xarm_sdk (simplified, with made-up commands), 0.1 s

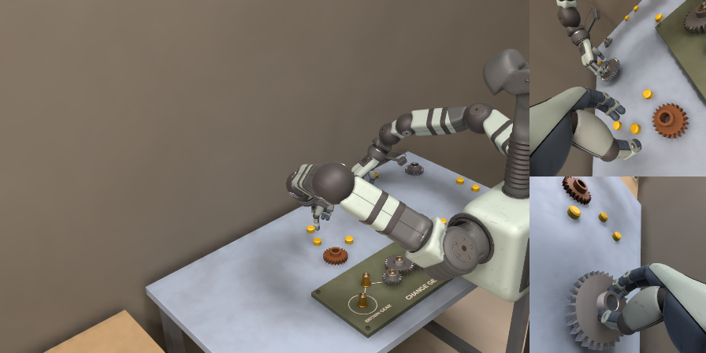R 633 -116 57, 0 0 -100, 34 94 0, 24, tips 13 21 104, 21 57 105, 5 58 105, -8 34 49. L 524 167 134, -1 0 -100, -38 92 0, 39, tips 13 -13 104, 20 -65 105, 6 -65 105, -8 -34 55. Base. Camera -586 1197 1209, 68 -52 -52, -63 -77 -6
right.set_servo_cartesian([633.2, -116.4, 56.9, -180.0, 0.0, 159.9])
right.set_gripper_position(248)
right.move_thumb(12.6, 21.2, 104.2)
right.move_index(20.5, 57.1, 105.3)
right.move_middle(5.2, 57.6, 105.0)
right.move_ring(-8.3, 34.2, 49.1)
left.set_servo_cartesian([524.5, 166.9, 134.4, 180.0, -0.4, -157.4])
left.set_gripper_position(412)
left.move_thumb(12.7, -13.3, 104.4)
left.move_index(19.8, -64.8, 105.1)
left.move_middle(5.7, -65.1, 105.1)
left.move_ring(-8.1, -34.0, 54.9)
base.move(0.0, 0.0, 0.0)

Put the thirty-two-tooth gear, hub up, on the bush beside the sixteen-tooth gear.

right.set_servo_cartesian([596.9, -79.8, 68.2, -180.0, 0.0, 159.4])
right.set_gripper_position(95)
right.move_thumb(15.5, 50.8, 92.3)
right.move_index(17.7, 41.0, 100.1)
right.move_middle(4.9, 43.5, 98.9)
right.move_ring(-8.3, 35.2, 47.7)
left.set_servo_cartesian([548.5, 173.0, 138.7, 180.2, 0.0, -152.4])
left.move_thumb(12.6, -13.5, 104.4)
left.move_index(19.8, -64.3, 105.0)
left.move_middle(5.6, -65.2, 105.1)
left.move_ring(-8.1, -34.0, 55.0)
base.move(0.0, 0.1, 0.0)
